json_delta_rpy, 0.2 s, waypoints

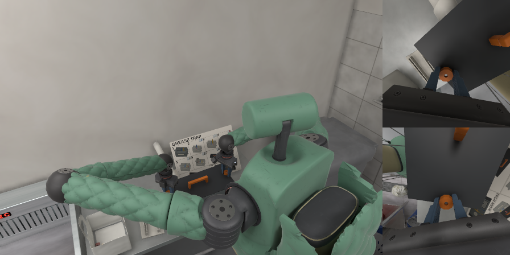R 507 -211 181, -1 1 -100, 99 12 -1, 29. L 601 118 185, 0 0 -100, -91 -41 0, 31. Base. Camera -331 632 1304, 66 -49 -56, -63 -78 -6

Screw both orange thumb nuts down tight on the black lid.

{"right": {"position": {"x": -0.2, "y": 0.3, "z": 0.5}, "rotation": {"roll": 0.1, "pitch": 0.1, "yaw": 0.0}, "grip": 0.00}, "left": {"position": {"x": -0.7, "y": -0.2, "z": -0.1}, "rotation": {"roll": -0.3, "pitch": 0.4, "yaw": 0.0}, "grip": 0.00}}
